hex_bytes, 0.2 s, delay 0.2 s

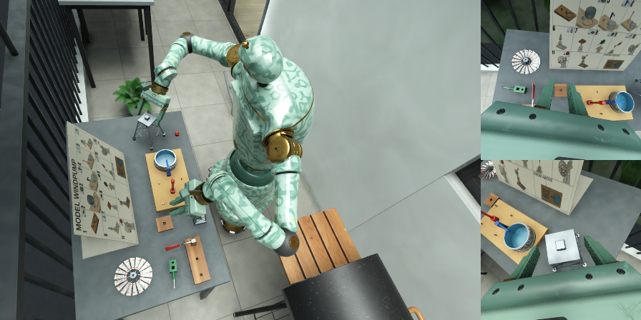R -206 1001 802, -30 77 -57, -89 0 46, 87. L -41 908 360, -66 74 -9, -13 1 99, 27. Base. Camera 1144, 17 83 53, 98 -20 0

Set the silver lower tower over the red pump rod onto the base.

800800800800800800358800800800800800800C20800800800
